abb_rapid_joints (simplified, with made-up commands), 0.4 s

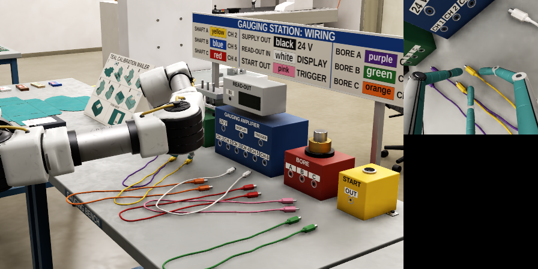R joints 109 15 -85 89 -104 68 36, 658 184 897, 43 37 -82, -62 -54 -57, 40, tips 0 -26 200, 23 13 200, -23 13 200. Torso joints 185. Base. Camera 43 -1383 1447, 38 88 -28, 92 -40 -1
MoveAbsJ [109.3,15.3,-84.9,89.2,-104.0,68.2,36.4], v10, fine, tool0;
g_MoveTo 39.7;
Set_thumb [0.0,-25.9,199.8];
Set_index [22.9,13.1,199.8];
Set_middle [-22.9,13.1,199.8];
Set_torso [185.0];
Set_base [0.0,0.0,0.0];

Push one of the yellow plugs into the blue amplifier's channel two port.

MoveAbsJ [106.4,13.3,-86.4,85.8,-106.2,65.3,34.6], v100, fine, tool0;
g_MoveTo 21.0;
Set_thumb [0.0,-15.8,199.8];
Set_index [14.4,7.9,199.8];
Set_middle [-14.4,7.9,199.8];
Set_base [-0.1,0.0,0.0];
